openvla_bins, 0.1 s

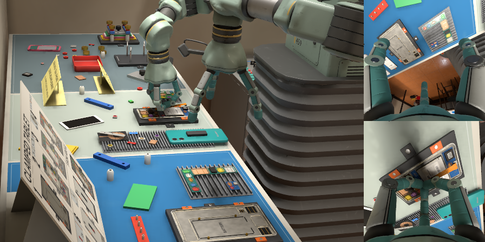R -53 -38 1784, 8 90 42, 69 26 -67, 0, tips 0 -11 133, 5 2 132, -7 4 133. L 82 -29 1295, -6 92 39, -22 -39 89, 142, tips 0 82 147, 71 -41 147, -71 -41 147. Base. Camera 696, 6 -92 -39

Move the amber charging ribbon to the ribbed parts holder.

128 126 127 128 128 128 0 128 128 128 128 128 128 128 128 128 128 128 128 128 128 128 255 128 128 128 128 128 128 128 128 128 128 128 128
